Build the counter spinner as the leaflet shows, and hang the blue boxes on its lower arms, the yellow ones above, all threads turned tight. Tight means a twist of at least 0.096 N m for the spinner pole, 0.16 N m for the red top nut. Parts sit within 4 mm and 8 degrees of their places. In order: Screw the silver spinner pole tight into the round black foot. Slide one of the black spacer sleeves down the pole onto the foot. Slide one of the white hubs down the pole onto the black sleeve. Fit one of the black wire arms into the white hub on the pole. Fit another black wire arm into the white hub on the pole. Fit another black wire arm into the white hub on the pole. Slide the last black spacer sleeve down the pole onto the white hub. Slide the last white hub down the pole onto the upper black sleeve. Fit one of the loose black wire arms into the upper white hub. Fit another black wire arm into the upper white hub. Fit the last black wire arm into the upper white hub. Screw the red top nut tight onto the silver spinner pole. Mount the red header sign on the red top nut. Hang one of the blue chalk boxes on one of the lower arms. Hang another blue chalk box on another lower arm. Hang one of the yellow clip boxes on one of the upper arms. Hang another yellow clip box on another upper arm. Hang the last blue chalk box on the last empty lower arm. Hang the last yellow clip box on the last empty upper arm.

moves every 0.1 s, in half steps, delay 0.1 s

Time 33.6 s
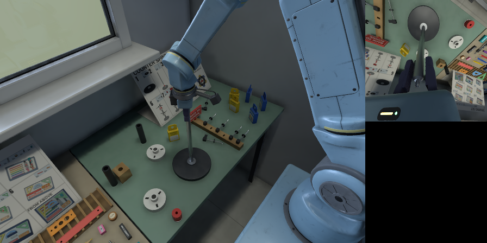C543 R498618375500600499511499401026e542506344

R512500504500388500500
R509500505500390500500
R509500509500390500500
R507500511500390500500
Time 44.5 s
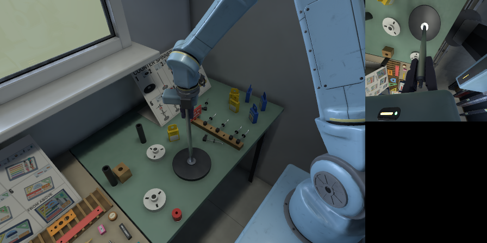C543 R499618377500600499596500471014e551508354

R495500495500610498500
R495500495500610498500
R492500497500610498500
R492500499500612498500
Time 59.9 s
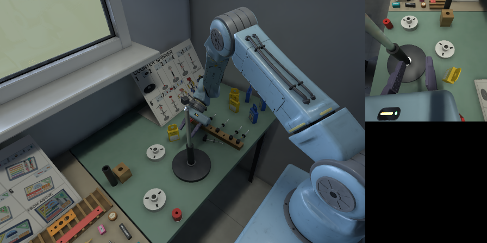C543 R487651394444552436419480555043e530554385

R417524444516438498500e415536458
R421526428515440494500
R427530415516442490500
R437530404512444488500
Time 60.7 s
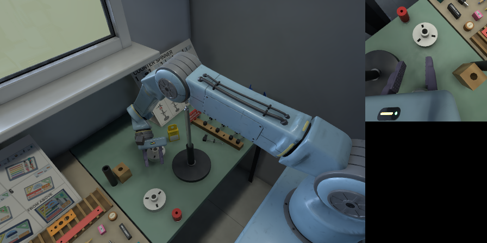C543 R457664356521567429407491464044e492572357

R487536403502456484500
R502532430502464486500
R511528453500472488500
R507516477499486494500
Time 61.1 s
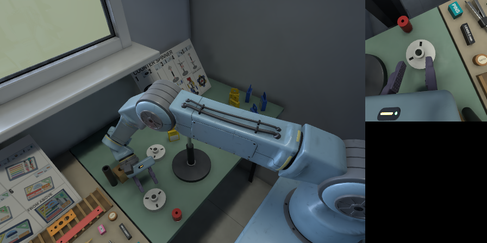C543 R456670341545565438419500441044e484578346

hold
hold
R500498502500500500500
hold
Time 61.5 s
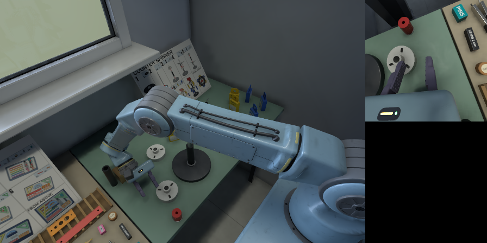C543 R457672339548564440422501438044e483580343

R500500500
hold
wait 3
R512486500497478495500
R526472500495456493500
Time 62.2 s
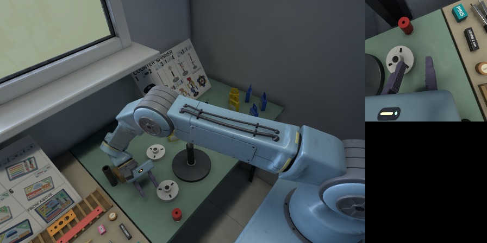C543 R458671340550563441423501436044e483580343

R533472498493444491500
R534480501494440487500
R532490500494438483500
R528496502494438483500
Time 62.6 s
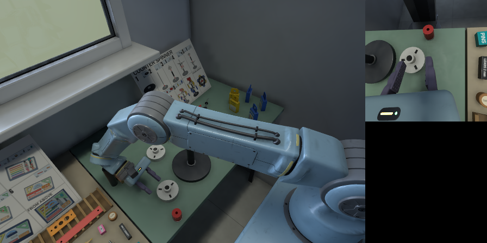C543 R465666340578554469462502408044e479580335

R523504507497438481500
R521514511497440481500
R518522513497448481500
R518526513498458484500
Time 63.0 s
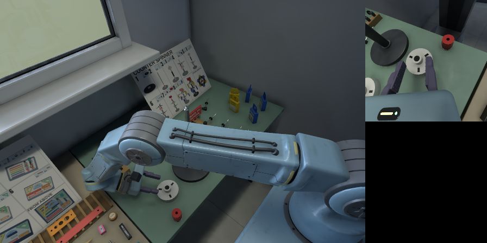C543 R469668341590544501500501400044e476584326

R513518510499476490500
hold
R500500502500498500500
hold
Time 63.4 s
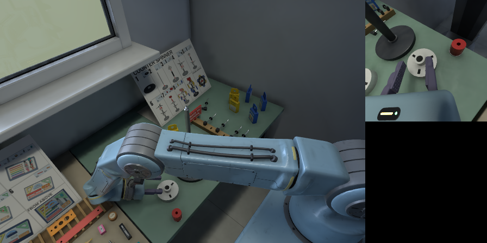C543 R471671343591538514515500401044e475588321

R502502498
R510512501
R518524504
R522528505
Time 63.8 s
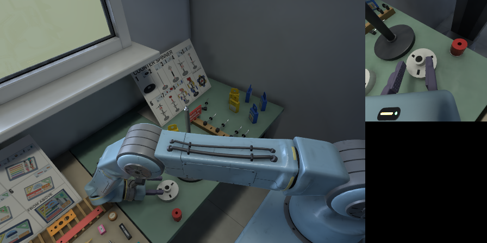C543 R473673343591538514515500401044e475589322

R520524505
R515518508500500502500
R511514510
R505506507
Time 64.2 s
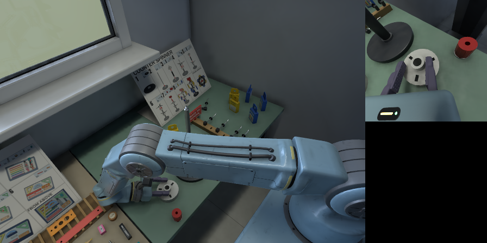C543 R477677345591539514515500401044e475591323

hold
R500500502500500500460
R500500502500500500460
R500500500500500500460
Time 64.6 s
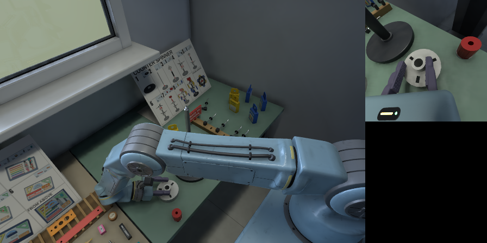C543 R477678345591539514515500401034e475591324

R500500500500500500466
hold
hold
R500498500
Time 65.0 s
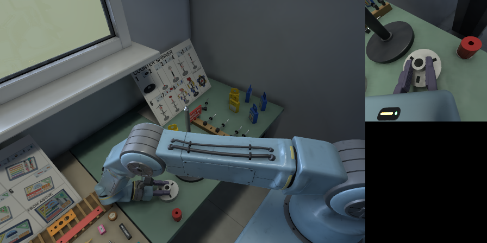C543 R477678345591539514515500401026e475591324

R500490500
R500480500
R500476500
R500478500
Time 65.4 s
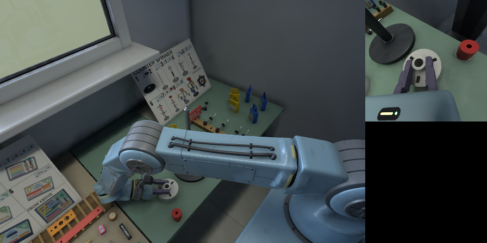C543 R477675345591539514515500401025e475589324

R500488500
hold
hold
R502472498
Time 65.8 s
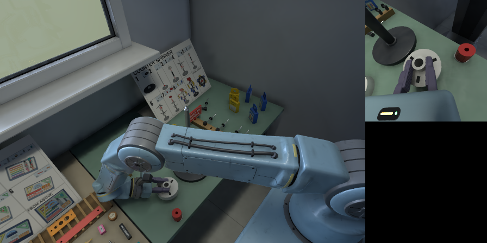C543 R477673345591539514515500401025e475586324

R504442499
R510412499500498500500
R516394498502498500500
R522380501504496501500
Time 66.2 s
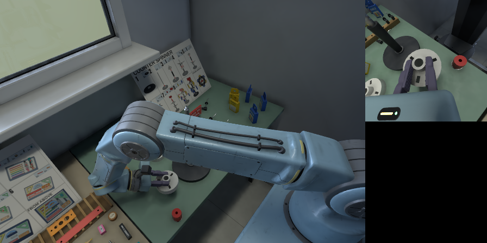C543 R479658345591539515516500401025e477575323

R527376506506492501500
R531376510508490501500
R532380517508488501500
R535382525506486501500
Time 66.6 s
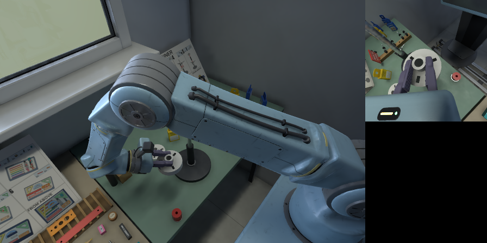C543 R485631347589540522522505403025e484549319

R536382531504484501500
R537384541504484499500
R535390551502482498500
R535396565501480496500
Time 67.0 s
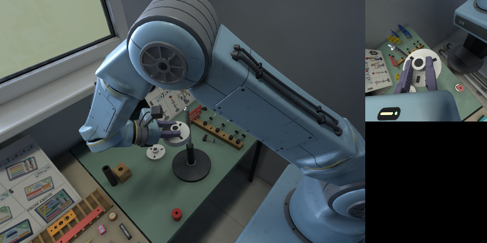C543 R493603357585540535535508407025e501523315

R536410576497478495500
R531448581491476495500
R522488574489478494500
R512518544493486495500
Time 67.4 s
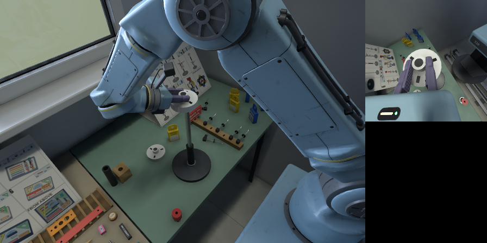C543 R500591371580539545548503413025e510516317

R502534516496492497500
R498526502
hold
hold
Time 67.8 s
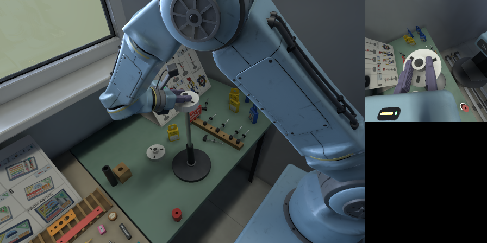C543 R501596375578539549553499415025e509517320

hold
R500512500
R500524500500502500500
R498530500
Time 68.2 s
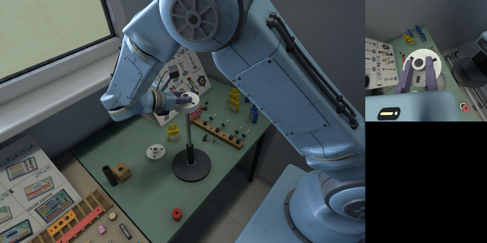C543 R501599375578539548553499415025e508519321

R498534500
R500544500
R500554500
R500568500
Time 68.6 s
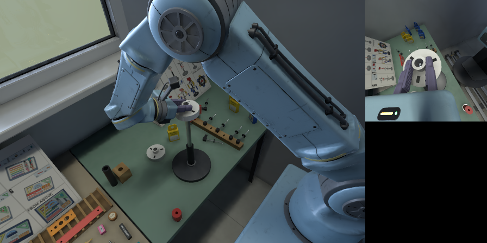C543 R501608375579539548552499415025e503524323

R500578500
R500582500
R500582500
R500582500
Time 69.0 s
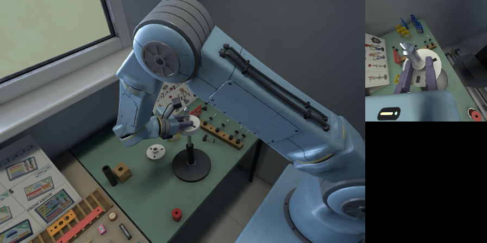C543 R501626375579539548552499415025e495535327

R498580500
R498572498
R500560498
R500544500
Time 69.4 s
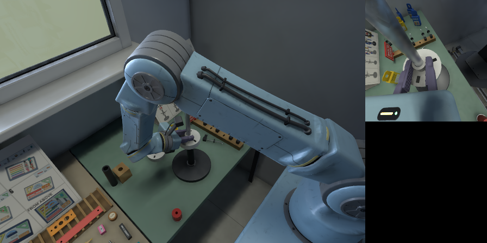C543 R501640375579539548552499415025e489545330

R500530500500500502512
R500514500
hold
R500500500
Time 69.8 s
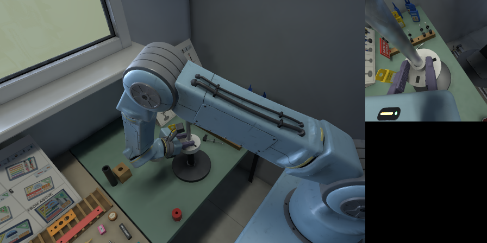C543 R501646375578540548552499415038e487550331

hold
R503500496
R505500493
hold
hold
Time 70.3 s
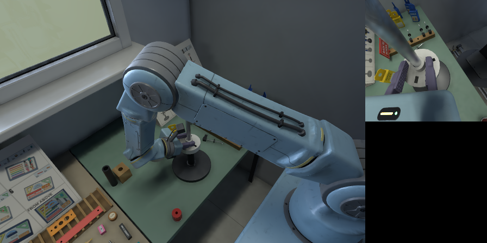C543 R501646374578540548552499415038e487550331

hold
R487482490
R472464482
R458446480497502506500
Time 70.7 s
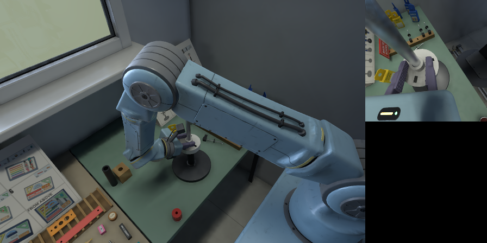C543 R500644373578540548552499415038e487549330

R452438485496504516500
R450430511492510531500
R454434542488516545489
R475458575485522552500
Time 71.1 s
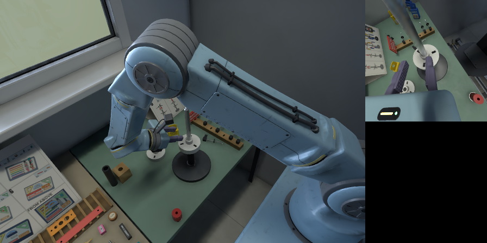C543 R490631371574551543549503413038e493538328

R500492589483526552480
R523524594483530550500
R538548590485532548500
R550568576488534545500
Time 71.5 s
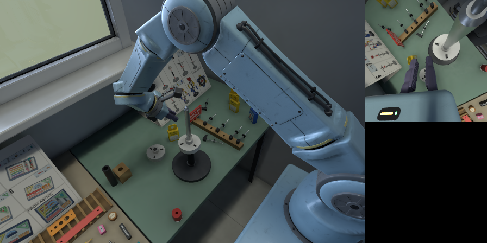C543 R489628389555580523529507405016e508529345

R558580563491534539500
R562588547491534533500
R564594535494534531500
R563598525496532528500
